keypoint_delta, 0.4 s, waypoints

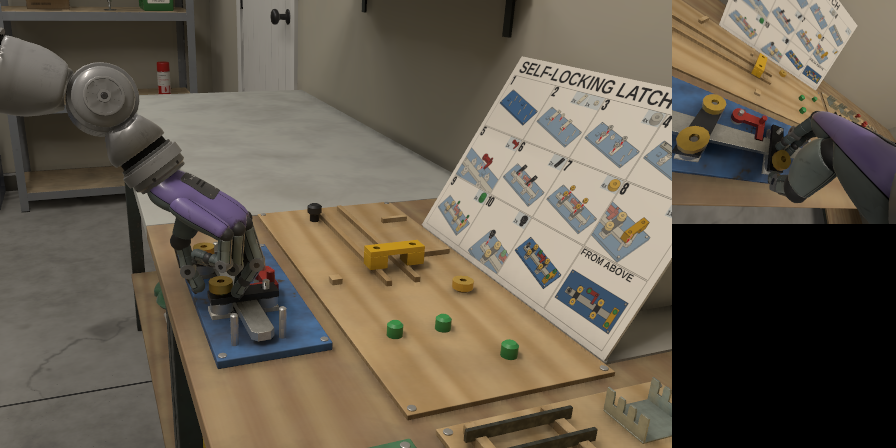R -123 332 690, -1 100 -1, 100 1 -4, 30, tips 14 25 122, 24 70 123, 6 70 123, -9 31 78, -18 33 70. Base. Camera 376, 1 35 94, 100 -3 0

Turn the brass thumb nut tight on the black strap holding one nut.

R501500498517500469485500532t500500500i499499499m500500500r499500499l501500500 B500500499
